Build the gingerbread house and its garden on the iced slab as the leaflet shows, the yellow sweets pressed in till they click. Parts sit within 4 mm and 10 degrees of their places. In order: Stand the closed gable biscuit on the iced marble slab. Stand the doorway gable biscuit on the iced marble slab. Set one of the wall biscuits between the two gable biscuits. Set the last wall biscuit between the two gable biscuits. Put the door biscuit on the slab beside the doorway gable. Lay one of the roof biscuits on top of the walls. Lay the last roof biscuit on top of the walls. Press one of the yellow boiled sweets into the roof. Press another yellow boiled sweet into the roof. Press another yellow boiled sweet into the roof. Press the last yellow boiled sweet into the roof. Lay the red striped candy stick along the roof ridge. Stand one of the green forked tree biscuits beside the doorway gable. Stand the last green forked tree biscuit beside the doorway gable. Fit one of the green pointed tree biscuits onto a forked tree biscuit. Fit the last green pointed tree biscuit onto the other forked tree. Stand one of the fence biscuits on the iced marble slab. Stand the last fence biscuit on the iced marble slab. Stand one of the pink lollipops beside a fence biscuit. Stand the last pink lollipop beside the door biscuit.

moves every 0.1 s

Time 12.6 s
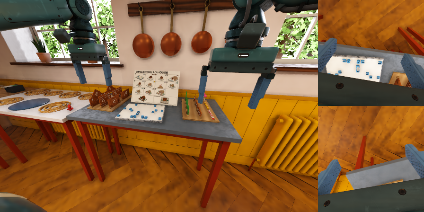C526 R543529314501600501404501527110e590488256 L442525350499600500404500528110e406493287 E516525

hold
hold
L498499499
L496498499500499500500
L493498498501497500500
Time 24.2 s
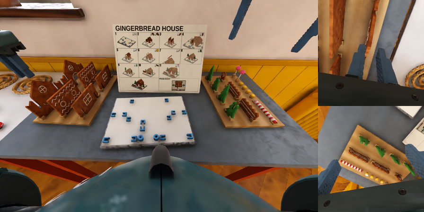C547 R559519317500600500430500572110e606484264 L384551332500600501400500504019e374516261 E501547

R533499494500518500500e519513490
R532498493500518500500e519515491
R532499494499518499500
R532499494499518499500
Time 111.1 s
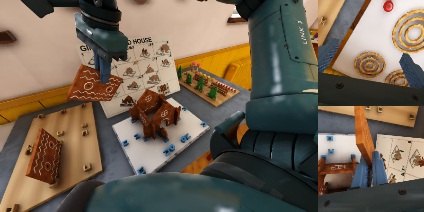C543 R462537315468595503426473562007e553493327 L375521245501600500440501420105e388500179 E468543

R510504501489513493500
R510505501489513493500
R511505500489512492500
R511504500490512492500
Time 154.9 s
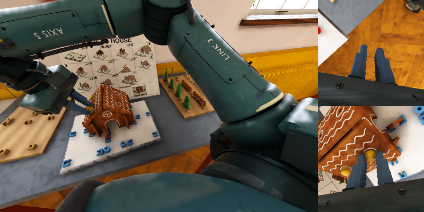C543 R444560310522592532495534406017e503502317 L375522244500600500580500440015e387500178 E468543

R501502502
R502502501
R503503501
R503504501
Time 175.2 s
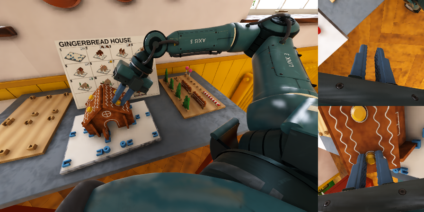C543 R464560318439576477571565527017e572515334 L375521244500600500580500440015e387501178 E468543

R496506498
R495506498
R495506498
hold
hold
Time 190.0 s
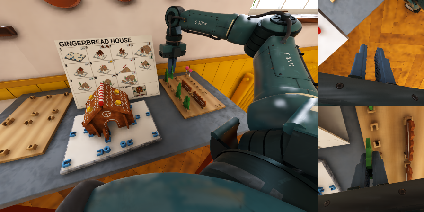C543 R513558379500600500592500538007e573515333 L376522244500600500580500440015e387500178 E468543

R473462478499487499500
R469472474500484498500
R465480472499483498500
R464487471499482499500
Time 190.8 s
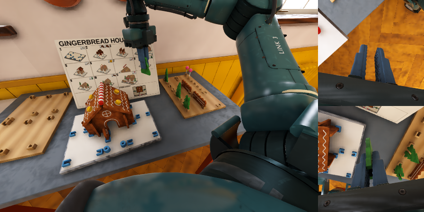C543 R483543353505600500560497580007e553503333 L376521244500600500580500440015e388500178 E468543

R464494471499482499500
R464495471499482499500
R463495471499482499500
R464495471499482498500
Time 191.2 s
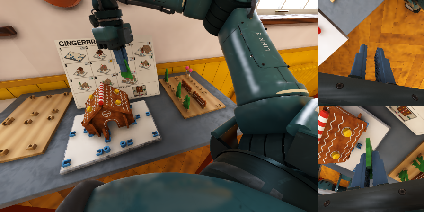C543 R467541340508600500536497593007e539500332 L376521244500600500580500440015e388500178 E468543

R464494470499482498500
R463494470499482499500
R464496471500483499500
R464499472500483499500
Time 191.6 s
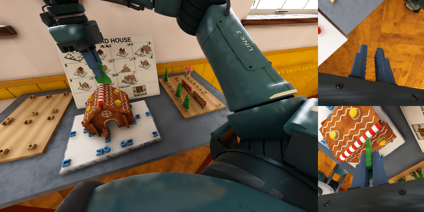C543 R451539326510599502509497600007e522499327 L376521244500600500580500440015e388500178 E468543

R464502471499482499500e463499482
R464507471499482499500
R464514471499482499500
R466524474499483499500
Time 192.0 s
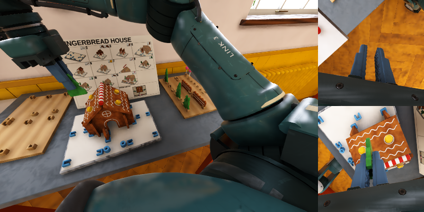C543 R436544313512599504481499598007e505501318 L376521244500600500580500440015e388500178 E468543

R470534477500486500500
R476542481500489500500
R483547487500491500500
R489548492500494500500
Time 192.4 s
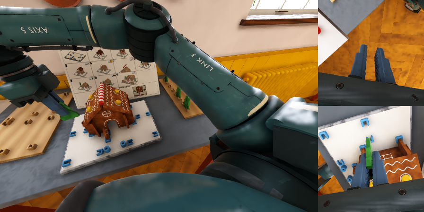C543 R426563306512599505465499594007e495510315 L376521244500600500580500440015e388500178 E468543

R494546495
R498535498
R499516500
hold
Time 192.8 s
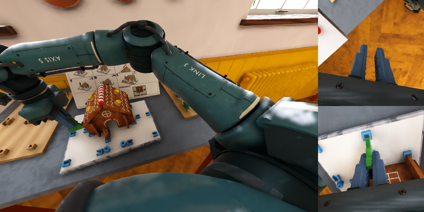C543 R425575305512599505465499594007e493517316 L376521244500600500580500440015e388500178 E468543

hold
R501500500499499500500
R501501499
R501504498
R500505498
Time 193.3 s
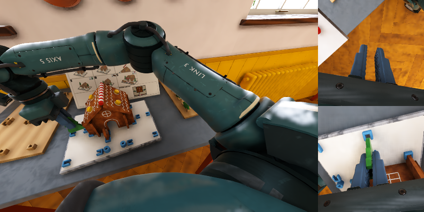C543 R425575305512599505464500593007e493517316 L376521244500600500580500440015e388500178 E468543

R500505500
R499504500
R498504499
R498504499500500502500
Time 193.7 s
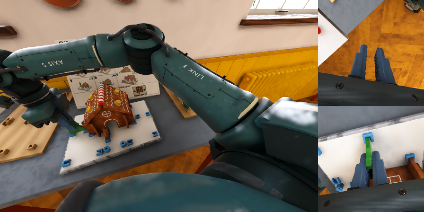C543 R425577305512599505464500593007e492518316 L376521244500600500580500440015e387500178 E468543

R500504500499500504500
R501504500497500506500
R502504501497500507500
R502503500497500506500
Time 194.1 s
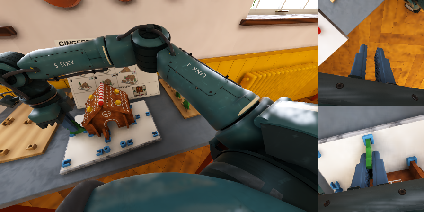C543 R425579305503600502464500593007e497518321 L376521244500600500580500440015e387500178 E468543

R501502500498500504500
R501502500
hold
hold
R500500500500500500512
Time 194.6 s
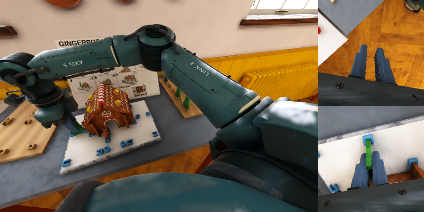C543 R426579305500600500464500593007e499519323 L376521244500600500580500440015e388500178 E468543

hold
hold
R500500500
hold
hold
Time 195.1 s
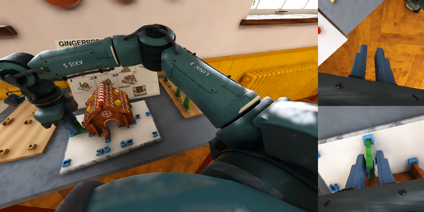C543 R426580305500600500464500593019e499519323 L376521244500600500580500440015e388500178 E468543

R500490500
R500480500
R500474500e502486496
R501470501e503483495
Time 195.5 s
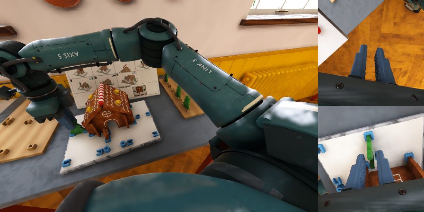C543 R426572305499600500464500593019e499515322 L376521244500600500580500440015e388500178 E468543

R504464502500498500500
R509459503500496500500
R520461506500491500500
R531466510500487500500
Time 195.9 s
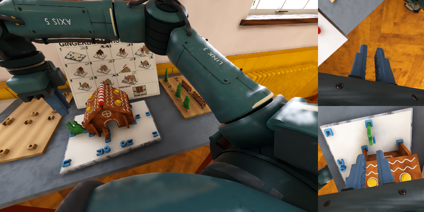C543 R429558306499600500459499591019e505507322 L376521244500600500580500440015e388500178 E468543

R538475513499485500500
R540484514499483500500
R541492514500483499500
R542496514500483499500
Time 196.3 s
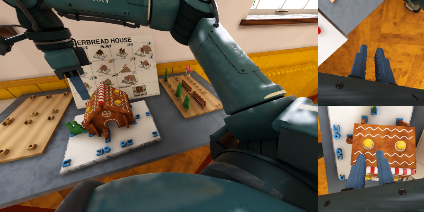C543 R448548313499600500436499577019e521505330 L376521244500600500580500440015e387500178 E468543

R542499514500482500500
R541502515500482500500e540505512
R541504514500483499500
R541504514500483499500
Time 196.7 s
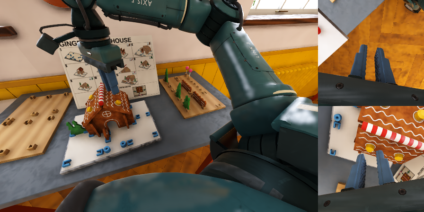C543 R466548319499600501418499557019e539508335 L376522244500600500580500440015e387500178 E468543

R541506514500483499500
R541506514500483500500
R542506514500483500500
R541507514500483499500
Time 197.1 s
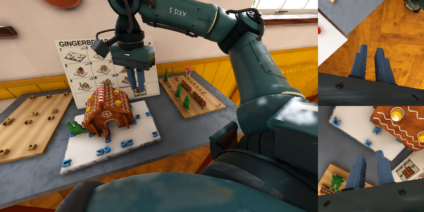C543 R484550326498600501406498534019e557514338 L375522244500600500580500440015e387501178 E468543

R541507514500483499500
R541507514500483500500e540514492
R542508514500483500500e540514489
R541509514500483499500e538516488
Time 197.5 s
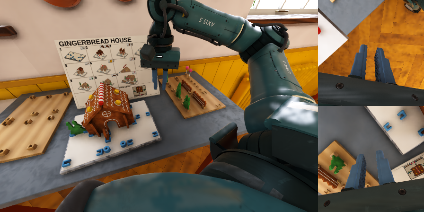C543 R503554332499600501400498508019e576521334 L376521244500600500580500440015e387500178 E468543

R541510514500483499500e537515485
R541511514500483499500
R541513514500483500500
R539516513500483500500
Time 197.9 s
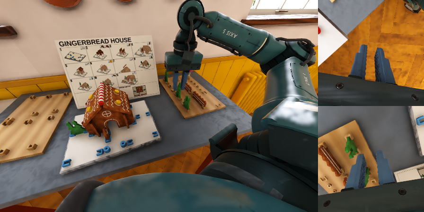C543 R521559339499600501402499482019e592529327 L376521244500600500580500440015e388500178 E468543

R532520510500486499500
R522521507500491499500
R511513504500495500500
hold
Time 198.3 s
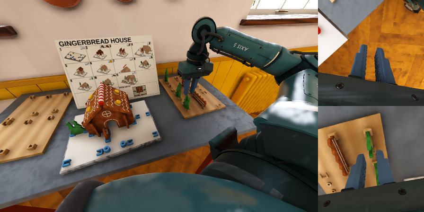C543 R531566342499600501406499467019e600534320 L375521244500600500580500440015e387500178 E468543

hold
R499500500
hold
hold
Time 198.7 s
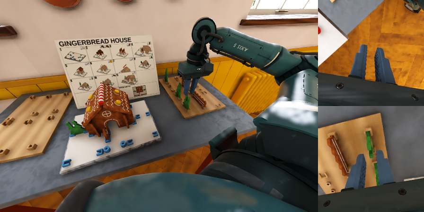C543 R531566342499600501406499467019e600534320 L376521244500600500580500440015e388500178 E468543

R501509500501501500500
R501519500
R500523500
R500523500
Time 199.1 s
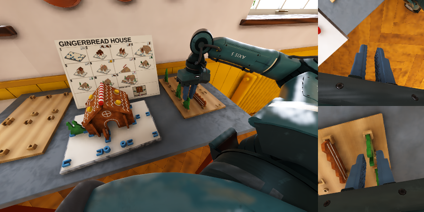C543 R531574342499600502405500467019e601535319 L376521244500600500580500440015e388500178 E468543

R500521500
R500517500
R500510500
hold
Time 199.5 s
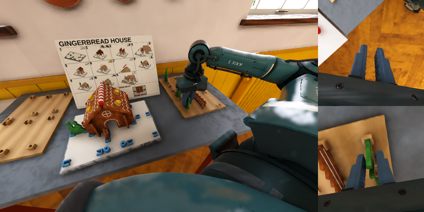C543 R531580342499600502405499467019e602537318 L376521244500600500580500440015e388500178 E468543

hold
R500500500
R500500500500500499489
hold
R500500500500500500500
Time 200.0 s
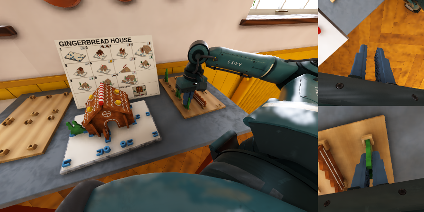C543 R531580342500600502405500467007e602537319 L376521244500600500580500440015e388500178 E468543

hold
R500499500
R500491500
R499484500500501500500
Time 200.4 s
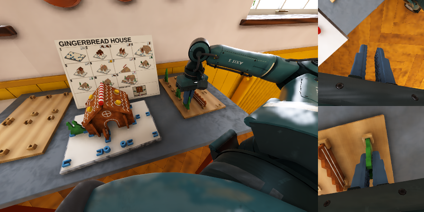C543 R531578342499600502405500468007e602537319 L376521244500600500580500440015e388500178 E468543

R495484498500505500500
R490488497499509500500
R485492496499513500500
R482496495499516501500
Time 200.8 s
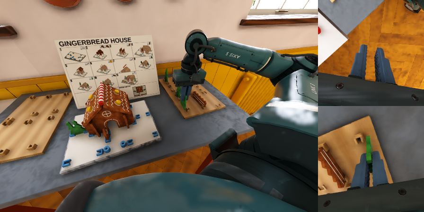C543 R526573341499600501401499483007e599535322 L376521244500600500580500440015e388500178 E468543

R481498494498518501500e488493510
R480498495498518501500
R480498495499518501500
R480499494499517501500
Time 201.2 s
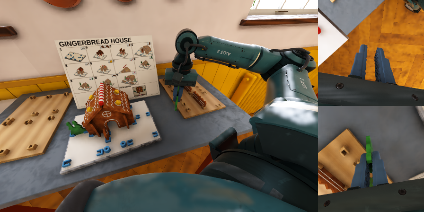C543 R517573338497600499401498511007e593533327 L375522244500600500580500440015e387500178 E468543

R481500495498517501500
R481500495498518501500
R480500495499518501500
R480500494499517501500
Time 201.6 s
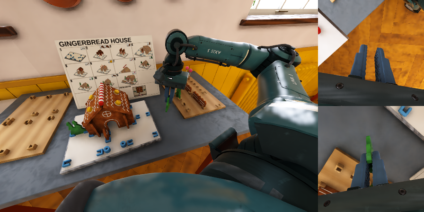C543 R509573336495600497407497537007e586531331 L376522244500600500580500440015e387500178 E468543

R481500494498517501500
R481500494498518501500
R481500494499518501500e485493506
R481500494499518501500
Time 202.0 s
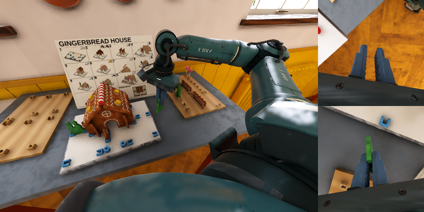C543 R500572333493600496421497561007e579529334 L376521244500600500580500440015e388500178 E468543

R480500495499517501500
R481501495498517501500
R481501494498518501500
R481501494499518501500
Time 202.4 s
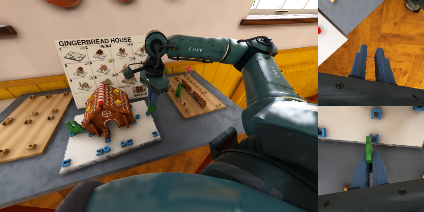C543 R492572330491599495440498580007e572527337 L376521244500600500580500440015e388500178 E468543

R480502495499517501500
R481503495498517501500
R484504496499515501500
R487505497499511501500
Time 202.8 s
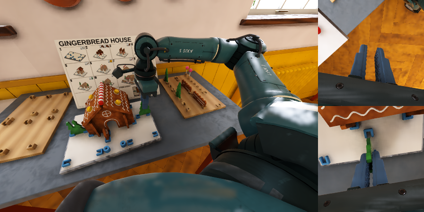C543 R484574328488599496461499592007e566527339 L376521244500600500580500440015e388500178 E468543

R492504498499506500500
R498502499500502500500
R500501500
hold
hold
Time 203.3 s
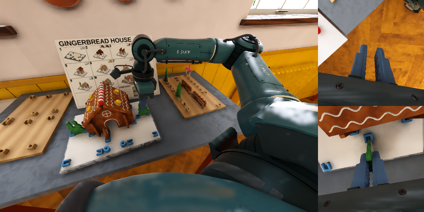C543 R483574328488599496464499593007e564527339 L376521244500600500580500440015e388500178 E468543

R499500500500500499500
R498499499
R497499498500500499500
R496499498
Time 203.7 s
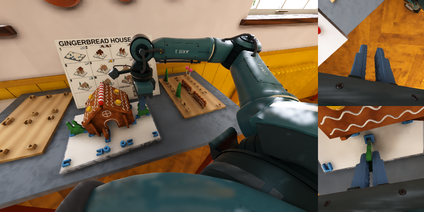C543 R482574327489599496464500593007e562526340 L376521244500600500580500440015e388500178 E468543

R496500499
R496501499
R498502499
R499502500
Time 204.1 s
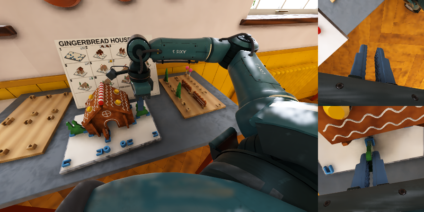C543 R481574327490599496464500593007e561526340 L376521244500600500580500440015e388500178 E468543

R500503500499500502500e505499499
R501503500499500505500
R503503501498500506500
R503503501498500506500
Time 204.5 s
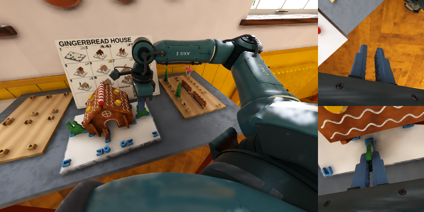C543 R481576327484599494464500593007e565527339 L376521244500600500580500440015e388500178 E468543

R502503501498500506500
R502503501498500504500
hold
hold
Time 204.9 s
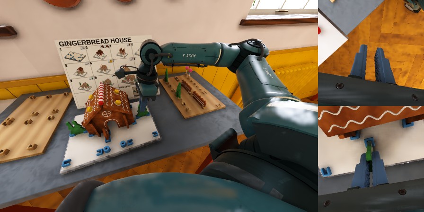C543 R482576327478597492464500593007e569529338 L376521244500600500580500440015e387500178 E468543

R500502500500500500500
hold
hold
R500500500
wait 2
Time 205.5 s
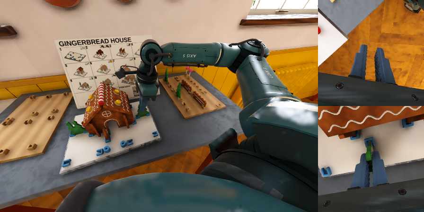C543 R482576327478597492464500593007e569529338 L376521244500600500580500440015e388500178 E468543

hold
R500500500500500500512
hold
hold
hold
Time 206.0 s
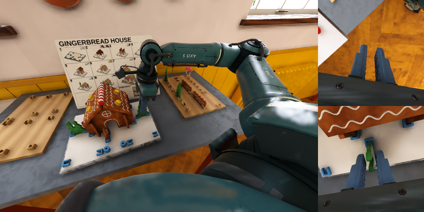C543 R482576327478597492464500593019e569529338 L376521244500600500580500440015e388500178 E468543

hold
hold
R502491501
R505481502
R506474502
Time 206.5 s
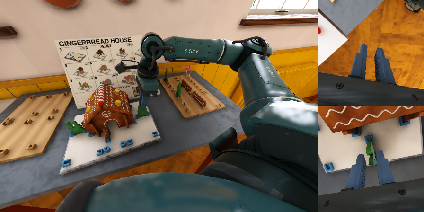C543 R483571328478597492464500593019e570528338 L376521244500600500580500440015e388500178 E468543

R506473504500501499500
R507479512500507500500
R508488521500513500500
R510493526500516500500
